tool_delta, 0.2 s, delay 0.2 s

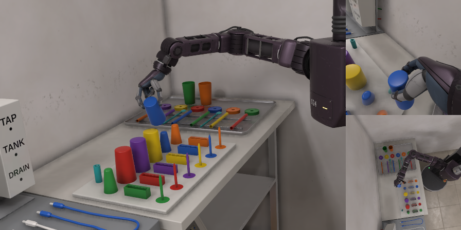R -112 401 1466, 4 95 -32, -98 10 16, 43, tips 13 7 105, 20 63 105, 6 64 106, -8 34 48, -18 34 43. Base. Camera 555, -3 29 96, 100 9 0

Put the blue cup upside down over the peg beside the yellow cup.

R540473488502533487485t501514499i499494499m500493498r500500500l500500500 B500500500
